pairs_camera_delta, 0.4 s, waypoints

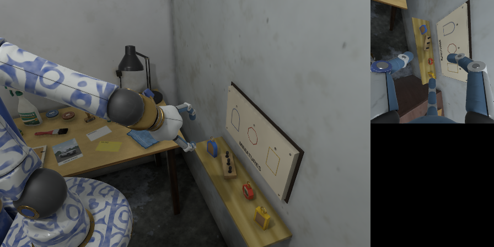R -2 21 739, 46 21 86, 89 -11 -45, 75, tips 0 -51 147, 37 21 147, -37 21 147. Base. Camera 820, -4 -79 -62

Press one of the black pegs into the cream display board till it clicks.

position x=+35 y=+21 z=+91 rotation rx=-12.1 ry=-1.9 rz=-6.3 grip=-35 thumb thumb_x=+0 thumb_y=+17 thumb_z=-1 index index_x=-17 index_y=-10 index_z=-1 middle middle_x=+17 middle_y=-10 middle_z=-1 | base forward=+0 left=+0 turn_left=+0.0
